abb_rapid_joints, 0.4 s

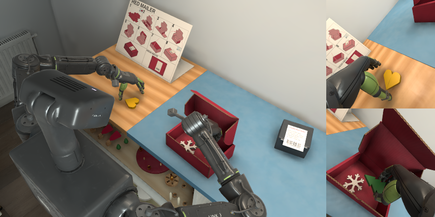R joints 64 28 -65 111 37 -94 63, 500 -67 967, 0 -1 -100, 100 7 0, 38, tips 15 19 124, 21 72 125, 4 72 125, -13 65 122, -28 67 109. L joints 92 69 -111 91 90 -33 0, 534 370 906, 1 -1 -100, -93 37 -2, 93, tips 15 7 124, 21 -101 126, 4 -101 126, -12 -101 122, -28 -100 104. Torso joints 437. Base. Camera -141 -454 1893, 51 47 -72, 68 -74 0
T_ROB_R: MoveAbsJ [63.8,28.4,-64.8,110.8,37.3,-93.7,63.2], vmax, fine, tool0;
T_ROB_R: g_MoveTo 38.5;
T_ROB_R: Set_thumb [15.0,18.7,124.0];
T_ROB_R: Set_index [20.8,72.1,125.2];
T_ROB_R: Set_middle [4.0,72.3,125.4];
T_ROB_R: Set_ring [-12.5,65.4,121.8];
T_ROB_R: Set_little [-27.6,67.2,109.2];
T_ROB_L: MoveAbsJ [92.3,68.8,-110.6,91.1,90.3,-33.4,0.4], vmax, fine, tool0;
T_ROB_L: g_MoveTo 92.8;
T_ROB_L: Set_thumb [14.8,6.9,124.2];
T_ROB_L: Set_index [20.7,-100.6,125.8];
T_ROB_L: Set_middle [3.9,-101.1,125.6];
T_ROB_L: Set_ring [-12.3,-101.4,121.8];
T_ROB_L: Set_little [-28.2,-100.4,104.5];
Set_torso [437.2];
Set_base [0.0,0.0,0.0];

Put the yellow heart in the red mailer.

T_ROB_R: MoveAbsJ [63.7,28.5,-64.8,110.8,37.2,-93.5,63.1], vmax, fine, tool0;
T_ROB_R: g_MoveTo 23.5;
T_ROB_R: Set_thumb [16.0,33.4,121.3];
T_ROB_R: Set_index [21.0,63.4,123.6];
T_ROB_R: Set_middle [4.0,65.4,123.4];
T_ROB_R: Set_ring [-12.4,66.2,122.3];
T_ROB_R: Set_little [-27.5,67.0,109.1];
T_ROB_L: MoveAbsJ [92.1,68.6,-110.6,91.1,89.9,-33.3,1.0], vmax, fine, tool0;
T_ROB_L: g_MoveTo 93.4;
T_ROB_L: Set_thumb [15.0,7.8,123.5];
T_ROB_L: Set_index [20.6,-100.6,125.8];
T_ROB_L: Set_middle [3.9,-101.6,124.8];
T_ROB_L: Set_ring [-12.8,-101.0,121.2];
T_ROB_L: Set_little [-28.3,-100.6,104.7];
Set_base [0.1,0.1,0.0];
